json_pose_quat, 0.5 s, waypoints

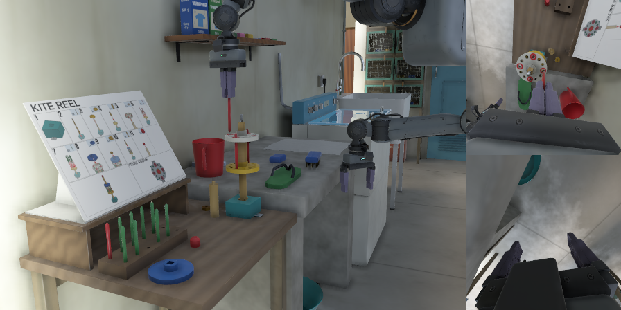R 389 51 704, 0 0 -100, 0 -100 0, 94. L 316 544 1064, 0 0 -100, 71 70 0, 7. Base. Camera -897 925 1147, 93 -30 -21, -31 -95 -3
{"right": {"position": [0.389, 0.051, 0.704], "rotation": [0.000, 1.000, 0.000, 0.000], "gripper": 0.094}, "left": {"position": [0.316, 0.544, 1.064], "rotation": [0.000, 0.384, 0.923, 0.001], "gripper": 0.007}, "base": [0.000, 0.000, 0.000]}

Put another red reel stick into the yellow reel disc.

{"left": {"position": [0.316, 0.544, 1.020], "rotation": [-0.002, 0.388, 0.921, -0.004], "gripper": 0.000}}
